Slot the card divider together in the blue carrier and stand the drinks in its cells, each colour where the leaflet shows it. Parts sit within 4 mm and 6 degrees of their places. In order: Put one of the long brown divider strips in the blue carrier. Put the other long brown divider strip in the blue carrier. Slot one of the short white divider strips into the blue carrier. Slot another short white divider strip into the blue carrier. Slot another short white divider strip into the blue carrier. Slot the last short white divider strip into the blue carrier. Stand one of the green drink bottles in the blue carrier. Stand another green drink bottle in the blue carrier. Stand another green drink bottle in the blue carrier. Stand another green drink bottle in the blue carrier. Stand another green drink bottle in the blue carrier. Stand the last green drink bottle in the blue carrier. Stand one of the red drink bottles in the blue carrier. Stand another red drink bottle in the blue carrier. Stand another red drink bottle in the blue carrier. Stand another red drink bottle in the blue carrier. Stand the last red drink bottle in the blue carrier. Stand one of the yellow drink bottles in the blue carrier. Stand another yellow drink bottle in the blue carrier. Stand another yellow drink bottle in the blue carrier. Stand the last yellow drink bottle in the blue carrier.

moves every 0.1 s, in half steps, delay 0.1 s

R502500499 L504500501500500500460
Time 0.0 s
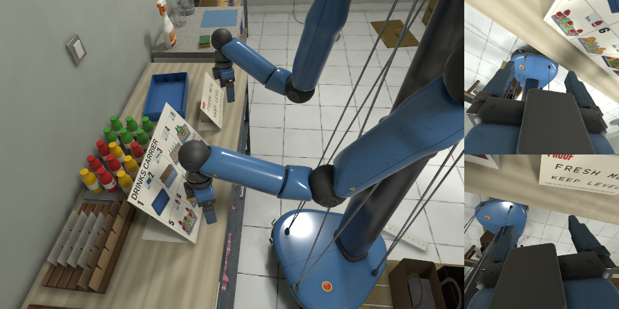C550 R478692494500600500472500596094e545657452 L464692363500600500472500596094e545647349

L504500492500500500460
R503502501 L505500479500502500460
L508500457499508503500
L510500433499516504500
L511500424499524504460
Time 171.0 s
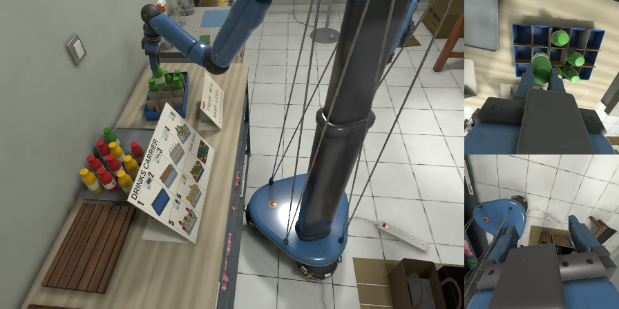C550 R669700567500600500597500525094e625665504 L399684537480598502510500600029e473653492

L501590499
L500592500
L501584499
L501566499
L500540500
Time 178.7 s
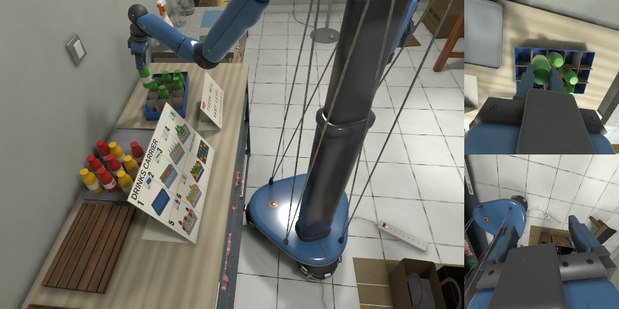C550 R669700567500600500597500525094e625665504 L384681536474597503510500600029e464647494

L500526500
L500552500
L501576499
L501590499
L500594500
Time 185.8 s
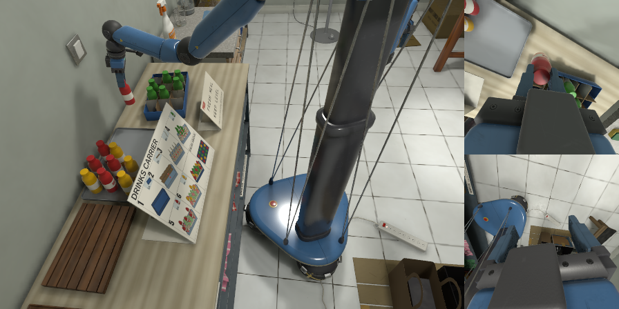C550 R669700567500600500597500525094e625665504 L367686518480598497486500599029e452639489

L570468574499516499500
L573472572499512499500
L574474573501510499500
L573482577501508499500
L567490580500508500500
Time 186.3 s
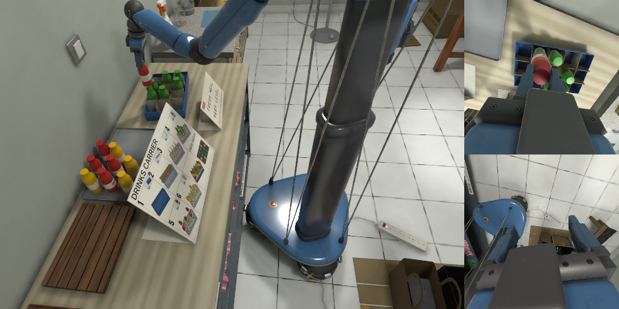C550 R669700567500600500597500525094e625665504 L386678539480598500500500600029e462644497

L557500587500508500500
L547510594500508500500
L544514597500506500500
L545512595501506499500
L550508588
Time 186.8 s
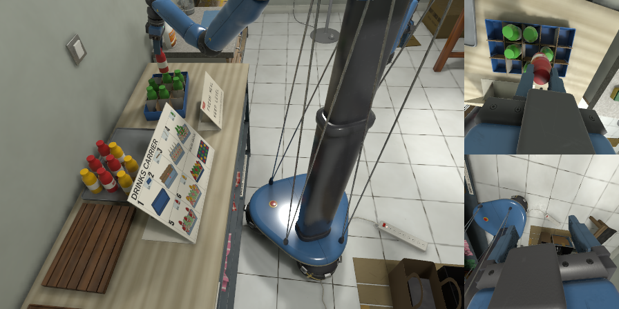C550 R669700567500600500597500525094e625665504 L403680566480598501508501600029e469641511

L551504576501502501500
L542502554501502501500
L528502531
L513500513
hold
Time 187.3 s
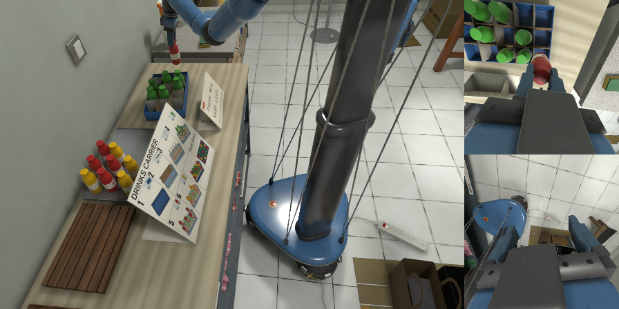C550 R669700567500600500597500525094e625665504 L413681582480598502510500600029e472638518

L499498499
hold
L500500500
L503510500
L503526500
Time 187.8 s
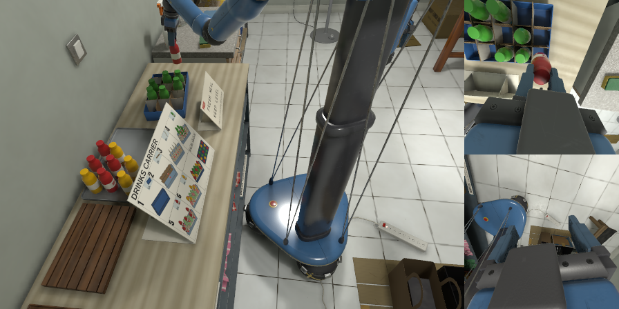C550 R669700567500600500597500525094e625665504 L413682582480598502510500600029e472638518

L500552500
L499574499
L499590499
L500594500
L501582499
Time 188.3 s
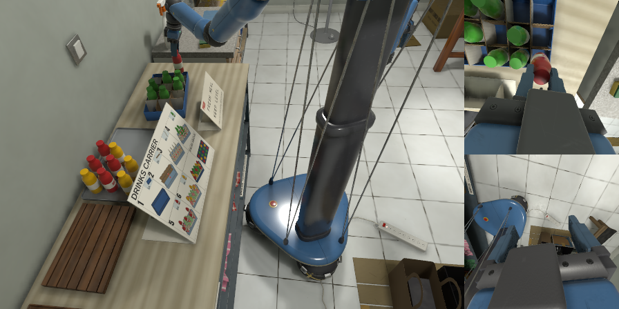C550 R669700567500600500597500525094e625665504 L413698582480598502510500600029e473639517

L501564499
L500540500
L500522500500500500515
hold
hold
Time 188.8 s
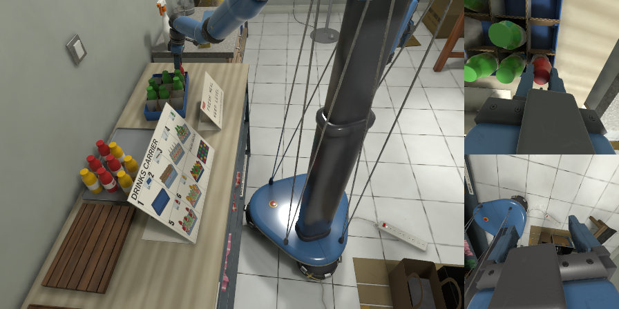C550 R669700567500600500597500525094e625665504 L413714582480598502510500600029e471636519

hold
hold
hold
hold
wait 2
L500500500
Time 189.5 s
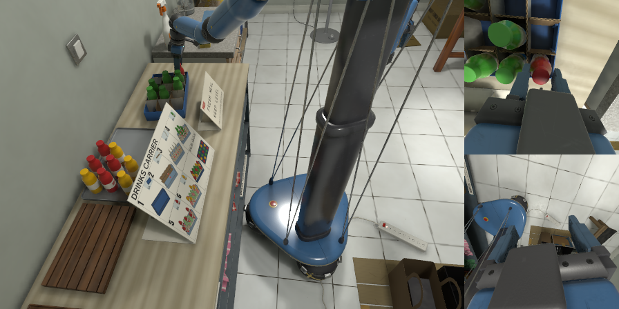C550 R669700567500600500597500525094e625665504 L413714582480598502510500600044e471636519

hold
hold
L500476500
L500452497
L492438483
L482434462500502500500
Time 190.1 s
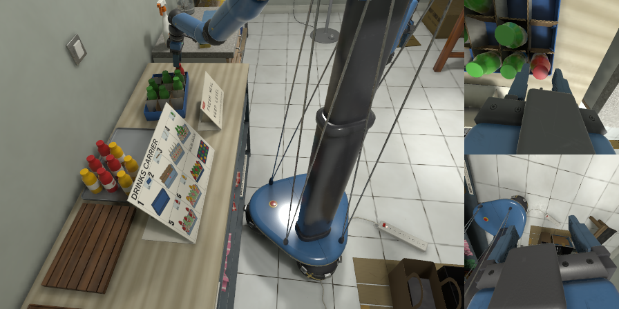C550 R669700567500600500597500525094e625665504 L413707582480598502510500599044e472638518

L471444436500504503500
L460462416500506506500
L453476406500508506500
L452486405501510507500
L452492405500510508500
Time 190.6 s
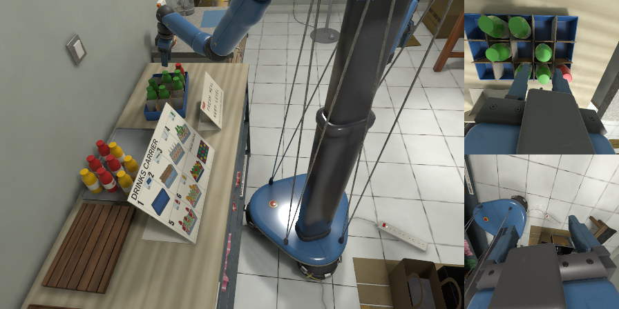C550 R669700567500600500597500525094e625665504 L403695562476597504516499599044e473647505

L453496406501510510500
L453498406501512510500
L453500406501512510500
L453502406501512510500
L453504406501512510500
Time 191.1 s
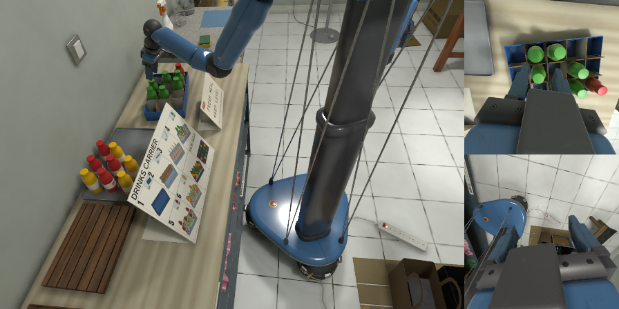C550 R669700567500600500597500525094e625665504 L390695536468594509526500596044e474654490

L452504407501512510500
L452506407503512509500
L452506407504512510500
L453508406504512510500
L455508407503510509500
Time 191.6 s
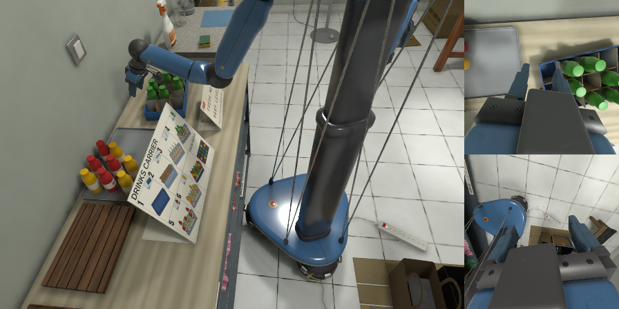C550 R669700567500600500597500525094e625665504 L377696510462591516538500593044e474657478

L455510407503510509500
L453510409504512510500
L455510407504512510500
L455510407503512509500
L455510407503510509500
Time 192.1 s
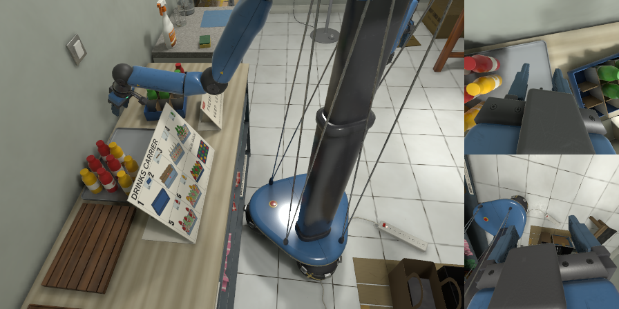C550 R669700567500600500597500525094e625665504 L364699485457587524548500588044e470656468

L455512407504508507500
L456512409503508506500
L456512412501506504500
L461512420
L472508440
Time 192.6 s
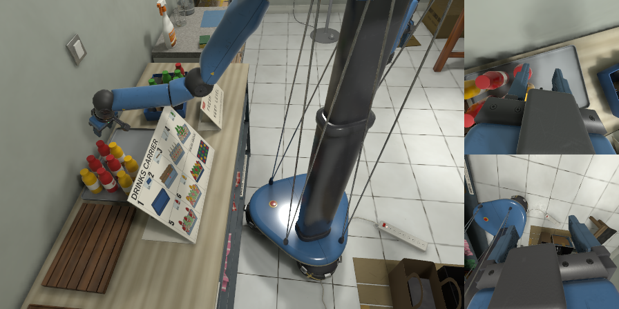C550 R669700567500600500597500525094e625665504 L352703460454584530555500584044e459649457

L484504463500500500500
L493502484
L499500496
hold
hold
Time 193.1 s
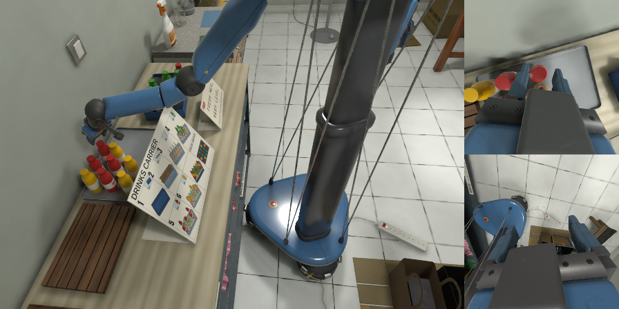C550 R669700567500600500597500525094e625665504 L349704453454584530555500584044e453644452

L501510499
L500522497
L500530497
L500532500500500500494
L501528501
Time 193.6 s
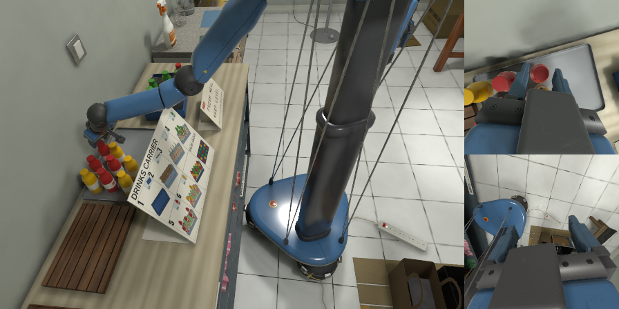C550 R669700567500600500597500525094e625665504 L349709452454584530555500584044e452643452

L500518500
L500508500500500500494
hold
L500498500499500501494
hold
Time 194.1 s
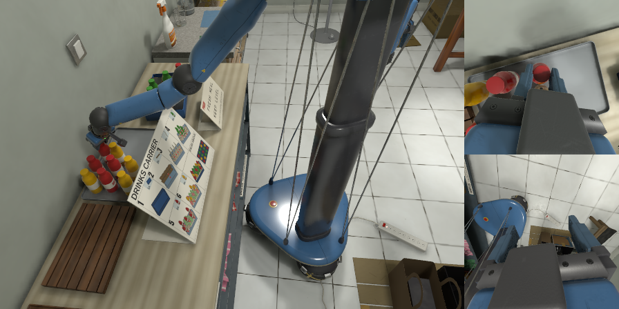C550 R669700567500600500597500525094e625665504 L349713452454584530555500584029e451642451

L500498500500500500494
hold
L500496500
L500482500
L501466501
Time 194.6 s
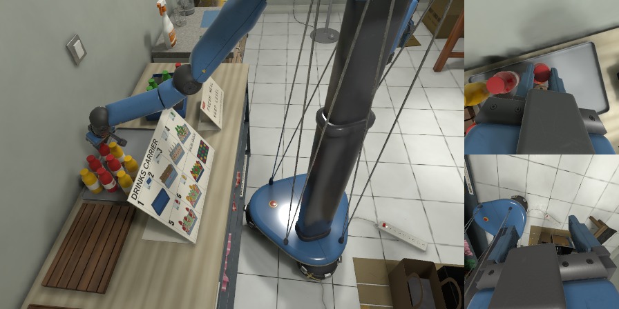C550 R669700567500600500597500525094e625665504 L349712453454584530555500584029e451642451

L507446518
L514432540
L518434564
L522444585501498501500
L526456595
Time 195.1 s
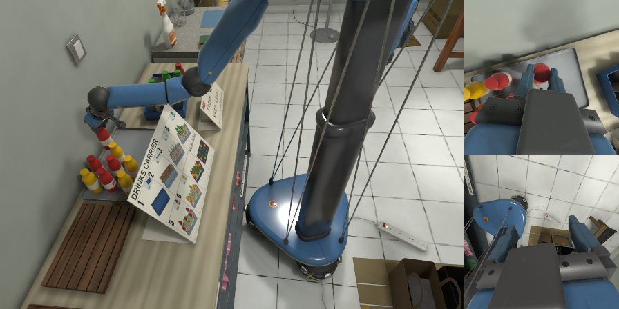C550 R669700567500600500597500525094e625665504 L352697463454584529554500584029e457648456

L526462598500498500500
L526468598500498500500
L526470598500498500500
L527474599501496499500
L527476599
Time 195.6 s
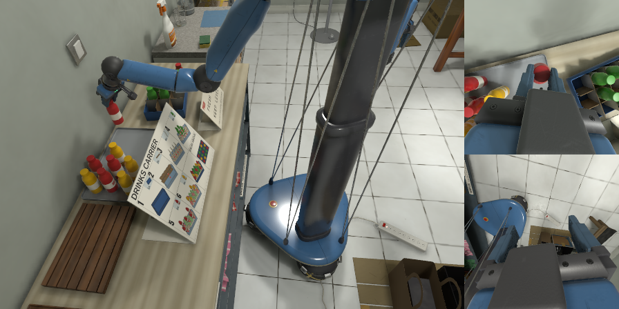C550 R669700567500600500597500525094e625665504 L359687490453584528552501585029e464653467

L528478601501498501500
L527480602501498501500
L527482602500496500500
L527482599
L528484601501498501500
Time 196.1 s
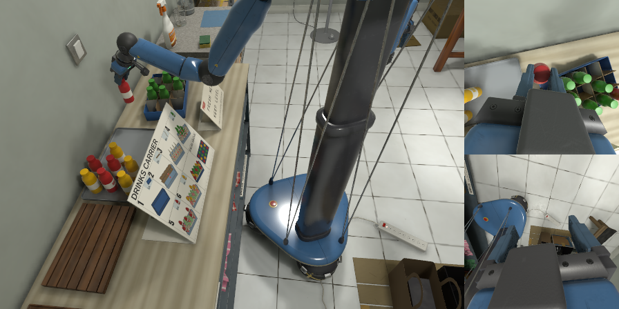C550 R669700567500600500597500525094e625665504 L366682518452584526549500587029e468654478

L527486602503498500500
L527488602501496499500
L528490601500496500500
L527492602
L527494602500498500500
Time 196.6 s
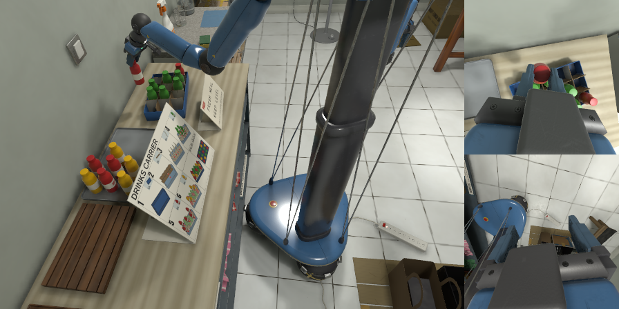C550 R669700567500600500597500525094e625665504 L374679546451584525546500589029e468651490

L528496601
L528498601500498500500
L527500597
L524500588
L519502565
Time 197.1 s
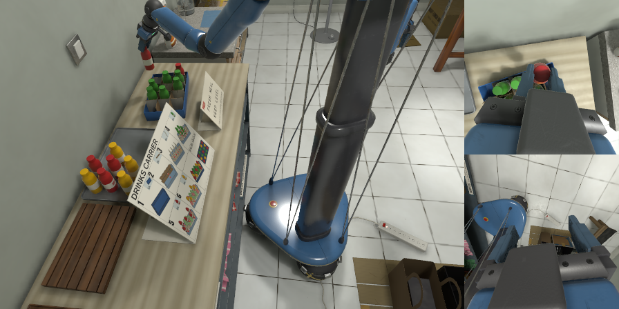C550 R669700567500600500597500525094e625665504 L381679574451584524545500589029e468644505

L512500538
L505498517
hold
hold
L501498499501498501500
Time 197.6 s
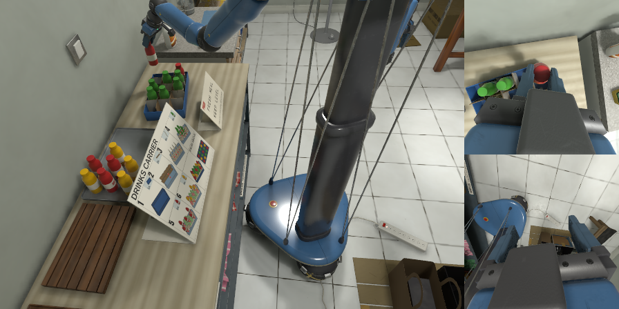C550 R669700567500600500597500525094e625665504 L383680582451584524545500589029e467640511

hold
L500498500500500500500
hold
L501500499
L501512499
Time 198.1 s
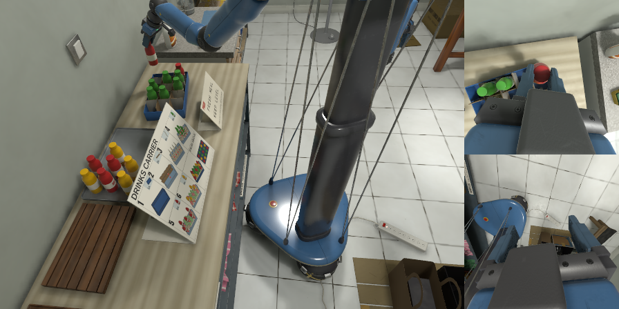C550 R669700567500600500597500525094e625665504 L383680582451584524544500590029e467640510

L500526500
L499552499
L501576499
L501592499
L501596499
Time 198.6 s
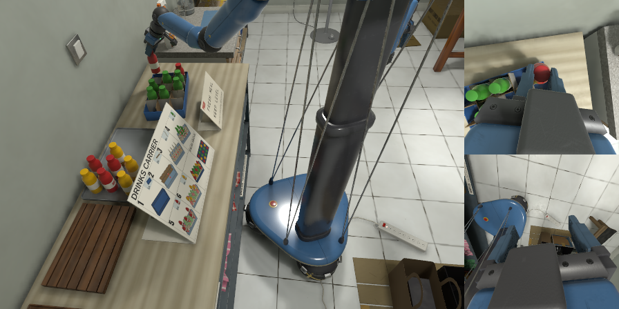C550 R669700567500600500597500525094e625665504 L383694582451583524544500590029e468641510

L501584499
L501564499
L500540500
L500520500500500500515
L501506499
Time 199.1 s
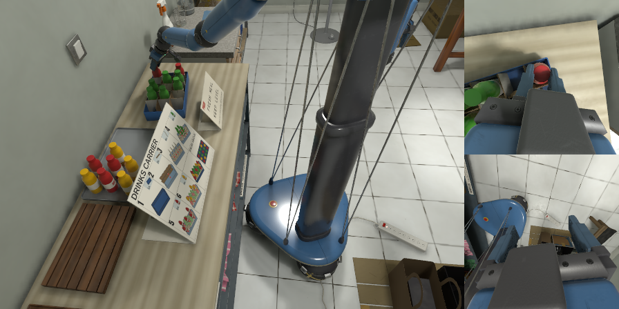C550 R669700567500600500597500525094e625665504 L383712582451583525544500590029e465637513

hold
L501500499
L500500500
hold
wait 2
L500476500
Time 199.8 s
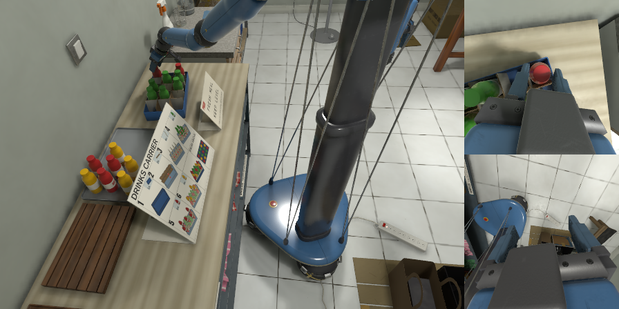C550 R669700567500600500597500525094e625665504 L383713582451583524544500590044e464636513

L499452496
L497438477
L495434455499498499500
L491446428499496496500
L487462406499496496500
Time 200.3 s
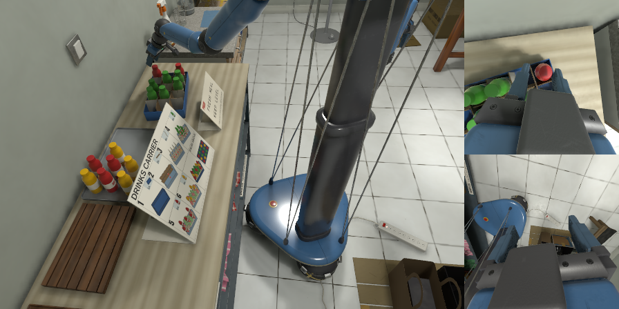C550 R669700567500600500597500525094e625665504 L383700577451584524544500590044e468643507

L484478395497494494500
L484488392496492493500
L486494391494492491500
L487498390496490490500
L486500391497490491500
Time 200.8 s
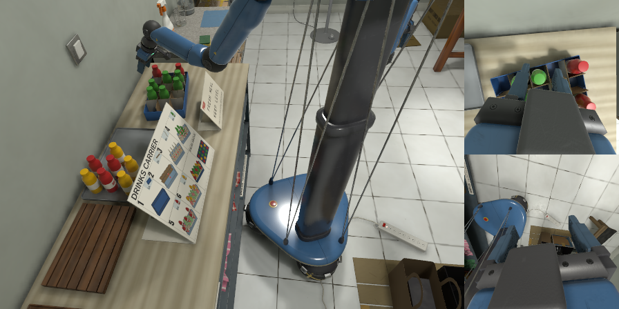C550 R669700567500600500597500525094e625665504 L379694549455587519539500592044e471652493

L486502391497490491500
L486506391496490490500
L484506392496492490500
L486508391496492490500
L487508392497490491500
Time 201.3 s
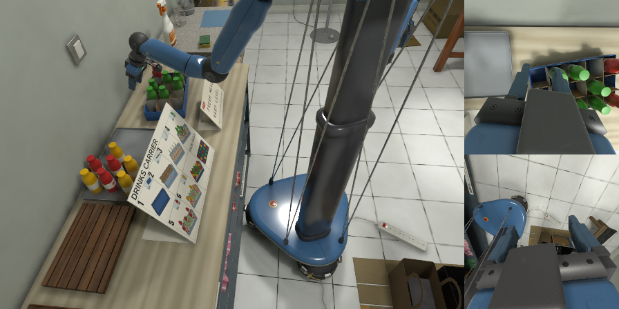C550 R669700567500600500597500525094e625665504 L375695519461591513530500595044e471655482

L487508392497490491500
L487510392496490490500
L486510394496490490500
L486510394497490491500
L489512394497492491500
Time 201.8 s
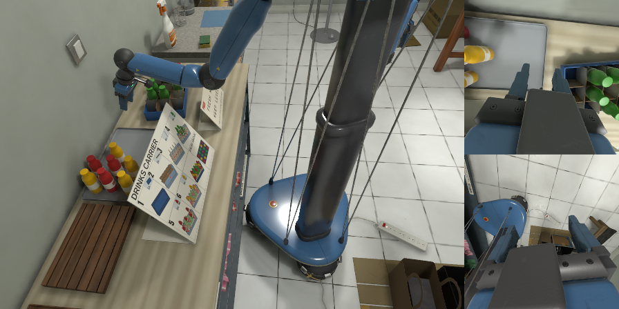C550 R669700567500600500597500525094e625665504 L372697490469595507522500598044e468655472

L489514394497492491500
L486512394497490491500
L486512394497490491500
L487514395499492493500
L487514395499494493500
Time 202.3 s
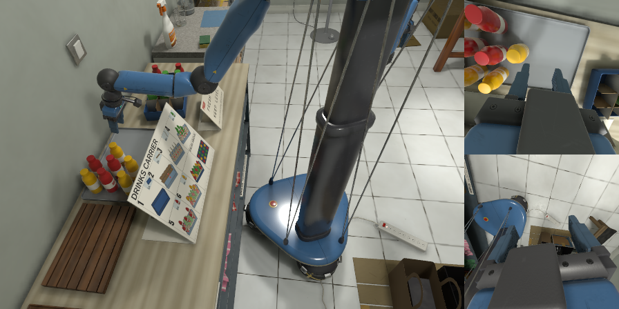C550 R669700567500600500597500525094e625665504 L368701460476597503513500599044e461651462

L486514399499496496500
L488512408
L492508432
L493504459
L496502482
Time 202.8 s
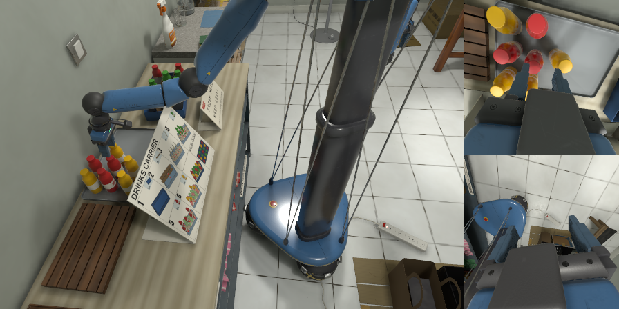C550 R669700567500600500597500525094e625665504 L365705435480598502510500599044e455645451

hold
hold
hold
L501510499
L500522497
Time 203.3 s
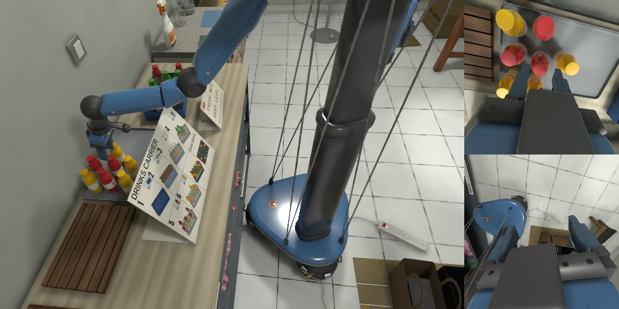C550 R669700567500600500597500525094e625665504 L364705433480598502510500599044e454644450

L500530497
L499530499500500500494
L500526500
L500518500
hold
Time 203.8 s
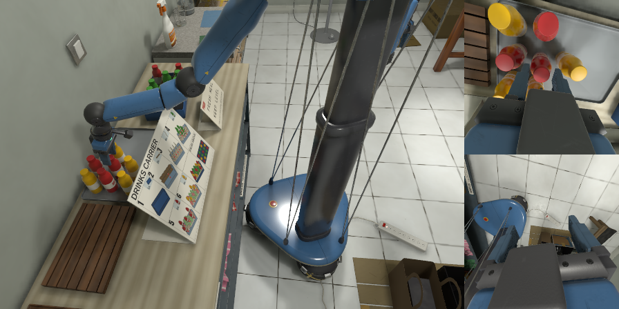C550 R669700567500600500597500525094e625665504 L364713432480598502510500599044e453643450

hold
L500500500500500500494
hold
L500500500500500500494
hold
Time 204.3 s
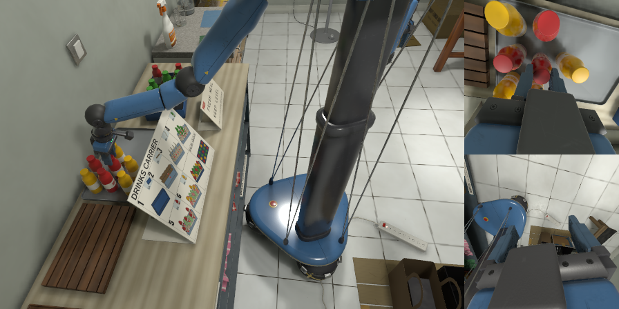C550 R669700567500600500597500525094e625665504 L364714432480598502510500599032e453643450

L501498501500500500494
hold
L500498500500500500494
hold
hold
L500484500
